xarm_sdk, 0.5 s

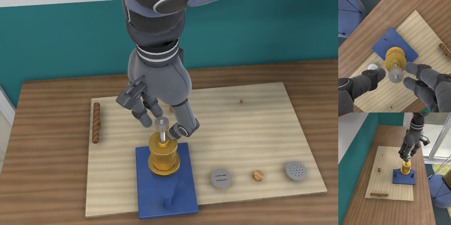R 736 -52 1051, 0 -1 -100, 94 35 0, 33, tips 0 -28 176, 15 27 178, -15 28 178. Camera 424 88 1551, 53 -26 -81, -46 -89 -1
arm.set_servo_cartesian([736.1, -51.8, 1050.8, -179.8, 0.6, 110.6])
arm.set_gripper_position(185)
arm.move_thumb(0.0, -28.2, 176.1)
arm.move_index(15.2, 27.4, 178.3)
arm.move_middle(-15.2, 27.5, 178.0)

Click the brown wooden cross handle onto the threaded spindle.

arm.set_servo_cartesian([757.6, -42.0, 1109.2, -183.0, 0.7, 141.3])
arm.set_gripper_position(174)
arm.move_thumb(0.0, -27.3, 176.1)
arm.move_index(15.2, 25.2, 177.3)
arm.move_middle(-15.2, 26.5, 178.0)
